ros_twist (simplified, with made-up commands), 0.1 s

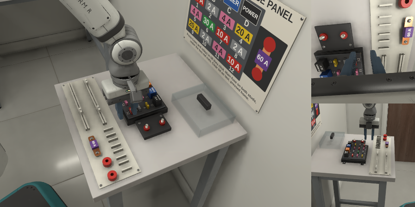R 465 -217 67, 1 0 -100, -95 32 -1, 30. Camera 153 -598 626, 51 46 -73, 70 -71 5

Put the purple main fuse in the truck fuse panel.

twist: {linear: {x: -0.239, y: 0.008, z: -0.013}, angular: {x: 0.00, y: 0.00, z: 0.00}}
gripper: {position: 0.030}
